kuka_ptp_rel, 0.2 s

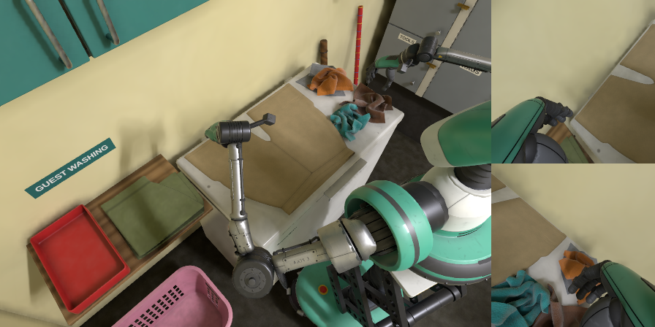R joints 98 66 -93 105 -101 56 -158, 538 -245 1064, 0 0 -100, 94 34 0, 50, tips 15 15 124, 21 80 126, 4 79 125, -13 80 121, -28 82 109. L joints 20 69 17 115 70 -95 17, 432 411 1166, 0 0 -100, -100 0 0, 96, tips 15 12 123, 21 -106 124, 4 -106 125, -13 -107 122, -28 -104 102. Torso joints 320. Base. Camera -110 574 1906, 52 -21 -83, -42 -91 -4

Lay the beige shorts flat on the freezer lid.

R: PTP_REL {A1 -0.02, A2 -0.05, A3 -0.01, A4 -0.10, A5 0.03, A6 -0.02, A7 -0.05}
R: GRIP(49.9)
L: PTP_REL {A1 0.11, A2 0.06, A3 -0.18, A4 -0.06, A5 0.01, A6 0.07, A7 0.03}
SET_base({forward -5.9, left 18.5, turn_left -4.67})
